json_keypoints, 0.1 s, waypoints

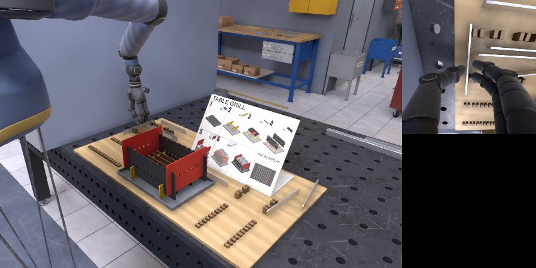R 883 57 71, -2 -5 -100, -34 -94 6, 12, tips 0 -18 177, 15 16 178, -15 16 178. Base. Camera -388 -810 725, 83 34 -44, 38 -92 2
{"arm": {"points": [885.9, 62.9, 190.5, 888.6, 71.7, 69.8, 877.8, 41.6, 71.6], "thumb": [0.0, -18.2, 176.5], "index": [15.2, 16.3, 178.0], "middle": [-15.2, 16.4, 178.3]}, "base": [0.0, 0.0, 0.000]}

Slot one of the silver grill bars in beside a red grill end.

{"arm": {"points": [885.9, 62.9, 176.5, 888.6, 71.8, 55.8, 877.8, 41.5, 57.6], "thumb": [0.0, -18.6, 176.5], "index": [15.2, 16.4, 177.9], "middle": [-15.2, 16.6, 178.3]}}
